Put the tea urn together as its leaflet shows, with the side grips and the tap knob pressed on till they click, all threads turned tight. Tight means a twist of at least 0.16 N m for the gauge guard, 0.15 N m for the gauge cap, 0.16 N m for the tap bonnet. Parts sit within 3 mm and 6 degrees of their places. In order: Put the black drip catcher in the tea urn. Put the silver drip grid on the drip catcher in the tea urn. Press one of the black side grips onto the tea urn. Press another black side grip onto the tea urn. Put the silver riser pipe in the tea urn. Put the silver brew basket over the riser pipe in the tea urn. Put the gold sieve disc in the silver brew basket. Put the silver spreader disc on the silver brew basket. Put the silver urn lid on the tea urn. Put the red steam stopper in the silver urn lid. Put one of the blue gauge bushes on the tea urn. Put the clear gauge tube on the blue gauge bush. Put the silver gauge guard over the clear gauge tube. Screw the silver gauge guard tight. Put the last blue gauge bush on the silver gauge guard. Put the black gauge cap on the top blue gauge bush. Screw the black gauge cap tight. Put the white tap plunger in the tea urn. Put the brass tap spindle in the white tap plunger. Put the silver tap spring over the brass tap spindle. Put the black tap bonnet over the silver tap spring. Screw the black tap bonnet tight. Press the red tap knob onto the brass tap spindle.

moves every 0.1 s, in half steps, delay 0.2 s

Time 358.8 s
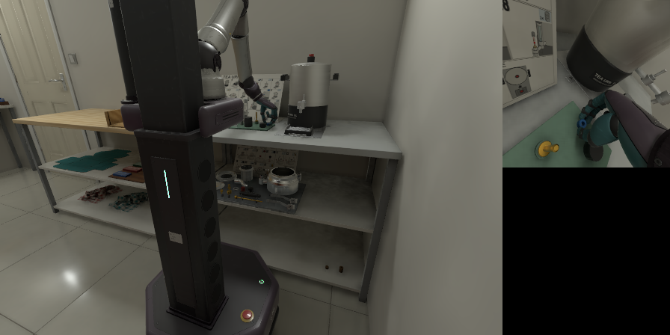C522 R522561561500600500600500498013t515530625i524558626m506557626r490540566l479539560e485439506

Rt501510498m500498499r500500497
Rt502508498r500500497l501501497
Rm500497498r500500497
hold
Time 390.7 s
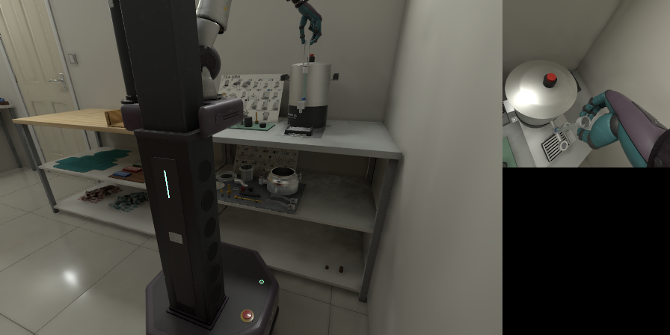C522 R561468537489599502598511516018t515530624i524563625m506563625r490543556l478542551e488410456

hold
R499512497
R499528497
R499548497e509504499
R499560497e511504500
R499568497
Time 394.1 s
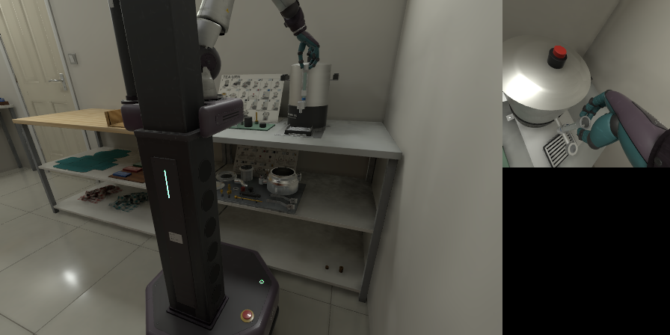C522 R561492536490600502598509515018t515529624i524563626m507563625r490543556l478542551e491411459

hold
hold
hold
hold
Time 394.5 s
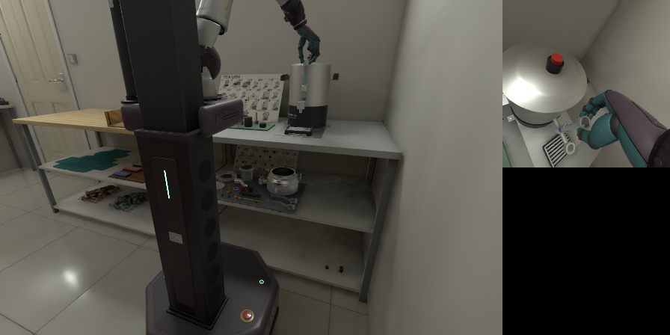C522 R561487536490600502598509515018t515529624i524563626m507563625r490543556l478542551e490411458

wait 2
R501514498
R501528498
R499540497
R499540497501500498500e513506505
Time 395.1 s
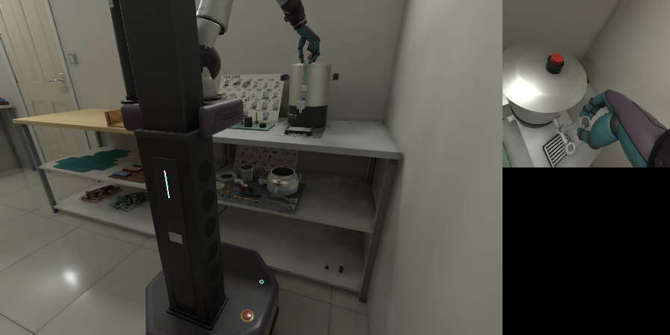C522 R561488536490600502598509515018t515529624i524563626m507563625r490543556l478542551e490411458

R499536497
R499528497
hold
hold
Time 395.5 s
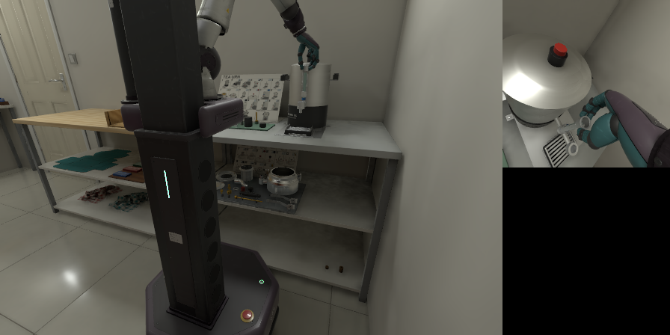C522 R561495536491600502598509515018t515529624i524563626m507563625r490543556l478542551e492412459

hold
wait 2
R501506498
R501512498
R501516498
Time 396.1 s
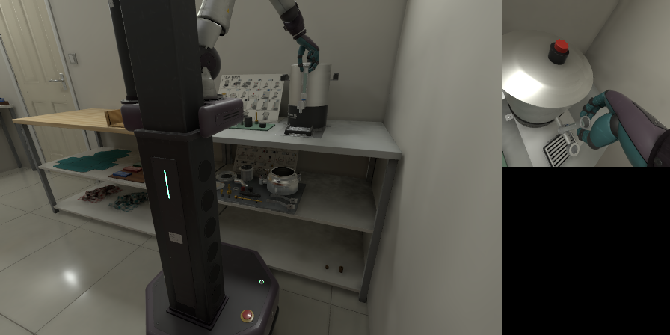C522 R561496536491600502598508515018t515529624i524563626m507563625r490543556l478542551e492412459

R498514499
hold
hold
hold
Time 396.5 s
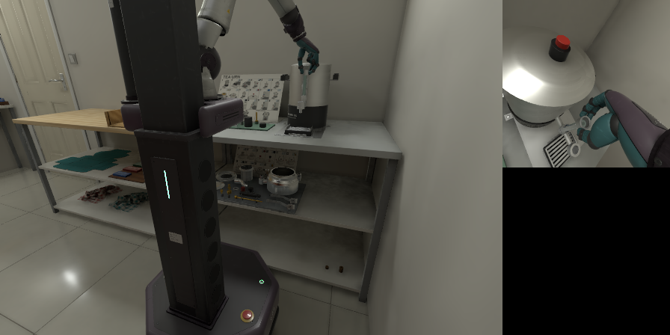C522 R561499536491600502598509515018t515529624i523563626m507563625r490543556l478542551e493412460

hold
hold
Rt503514497
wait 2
R499500497500516500500t503517495i498488496m499494498
R499500497500532500500t503518495
R499500497500544500500
R499500496500550500500
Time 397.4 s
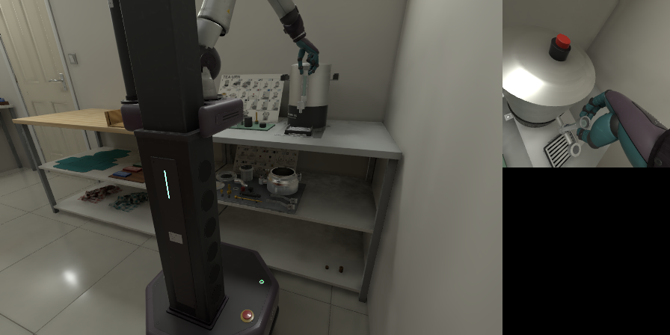C522 R561499536491600503599509514018t515529625i523563626m507563625r490543556l478542551e493412460

R499500496498552499500t503518494m500493497
R499500497498552499500
R499500497500552500500
R499500497500552500500
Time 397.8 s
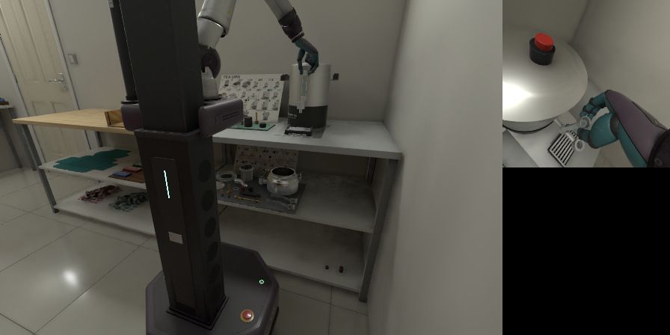C522 R561499536492600505599509487018t515530625i523563626m506563625r490543556l478542551e492414465

R499500497500552500500
R499500497498548499500t502513496i499491497m500495498
R498498499492532493500t501505499i500497499m500498499
R496498501485508488500t500499500i500501500m500501500
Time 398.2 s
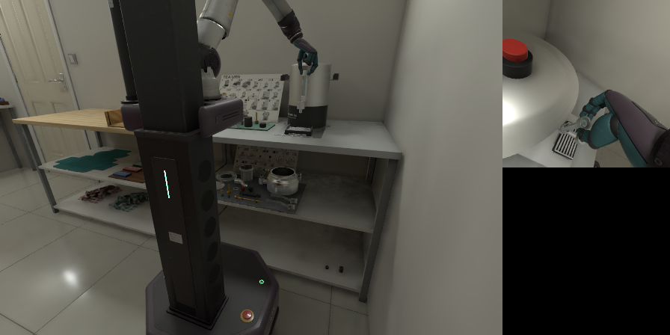C522 R561499536494600507591509459018t515530624i523563625m506562625r490543556l478542551e493416471

R496498501488468487500t500497500i499504500m500503500e493494491
R498498499493434491500t500497500i499504500m500504500
R499498496497412497500
R499496496499402497500i500502500m500501500r500499502l500499501
